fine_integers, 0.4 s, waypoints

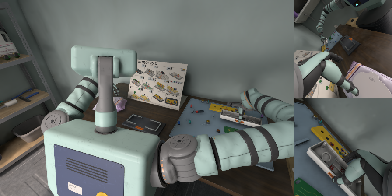R 620 -470 797, 0 0 -100, 98 -20 0, 52, tips 13 10 105, 18 75 108, 4 74 105. L 583 305 879, 0 0 -100, 13 99 0, 81, tips 13 10 103, 18 -89 104, 3 -90 105. Base. Camera -127 -263 1342, 78 34 -52, 35 -93 -9
61980,-46956,79719,-24329,-19876,49,5197,1321,999,10483,1769,7483,10753,367,7430,10531,58339,30507,87920,-2117,-31315,56,8060,1270,1032,10331,1781,-8901,10427,342,-8950,10525,0,0,0

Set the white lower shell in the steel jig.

57635,-31615,81601,-24064,-19829,112,3732,1444,4189,9665,1710,5914,10746,410,5685,10215,58334,30561,87897,-2115,-31318,61,8060,1270,1032,10331,1782,-8901,10427,342,-8950,10525,-10,-3,1
